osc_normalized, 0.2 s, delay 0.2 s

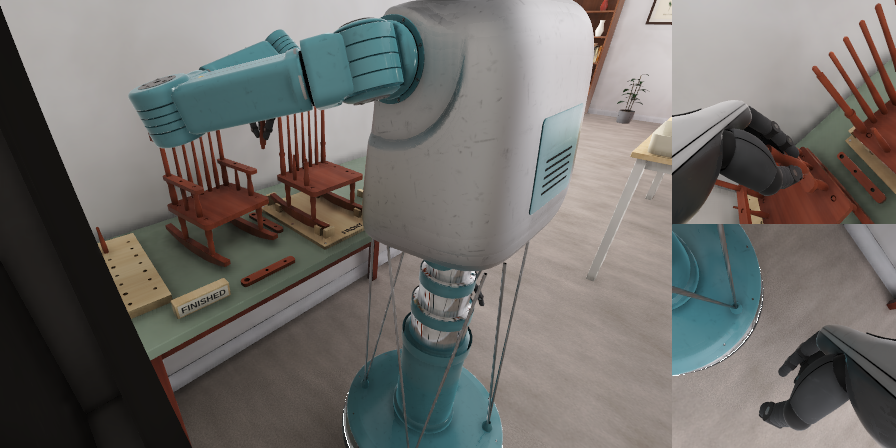R 36 -299 458, -66 -6 -75, 74 7 -67, 24, tips 15 19 124, 16 74 126, 6 43 74. L 469 164 1020, 9 3 -100, -100 1 -9, 9, tips 15 -34 124, 24 -58 126, 7 -58 125. Base. Camera -308 646 1260, 63 -60 -49, -69 -73 0

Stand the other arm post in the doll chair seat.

[0.000, 0.000, 0.000, 0.000, 0.000, 0.000, 0.49, 0.000, 0.000, 0.000, 0.000, 0.000, 0.000, 0.000, 0.000, 0.000, -0.024, -0.292, -0.074, 0.010, -0.029, -0.081, 1.00, 0.000, 0.000, 0.000, 0.000, 0.000, 0.000, 0.000, 0.000, 0.000, 0.000, 0.000, 0.000]
